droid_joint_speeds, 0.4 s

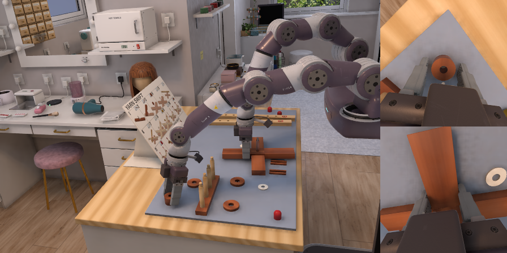R joints -29 49 30 76 1 25 22, 439 21 31, 0 1 -100, 11 -99 -1, 49. L joints 14 81 7 39 -11 40 33, 646 359 30, 20 17 -97, 64 -77 0, 54. Torso joints 780. Base. Camera 269 1273 703, 28 -88 -40, -96 -27 -8

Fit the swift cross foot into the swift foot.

[0.00, 0.03, 0.00, -0.02, 0.00, -0.01, 0.00, 0.58, 0.00, 0.00, 0.00, 0.00, 0.00, 0.00, 0.00, 0.43, 0.000, 0.000, 0.000, 0.000]
